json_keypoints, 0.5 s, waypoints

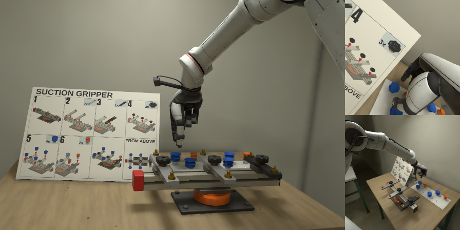R 779 -157 110, -2 -1 -100, 88 -48 -2, 33, tips 21 28 177, 22 105 178, 9 62 106, -14 58 93, -30 55 84. Base. Camera -34 497 363, 78 -60 -16, -60 -80 6
{"arm": {"points": [781.3, -156.2, 230.2, 755.2, -144.4, 110.7, 802.1, -170.0, 109.8], "thumb": [21.1, 28.4, 176.5], "index": [21.5, 104.6, 178.1], "middle": [9.0, 61.7, 105.5], "ring": [-14.1, 57.6, 93.4], "little": [-30.2, 55.2, 84.2]}, "base": [0.0, 0.0, 0.000]}

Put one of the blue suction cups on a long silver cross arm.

{"arm": {"points": [798.2, -175.0, 197.2, 772.0, -168.1, 77.3, 823.5, -181.5, 77.1], "thumb": [21.4, 28.6, 176.5], "index": [21.4, 104.4, 178.1], "middle": [9.1, 61.8, 105.1], "ring": [-14.2, 57.6, 93.2], "little": [-29.8, 55.2, 84.2]}, "base": [0.1, 0.1, 0.000]}
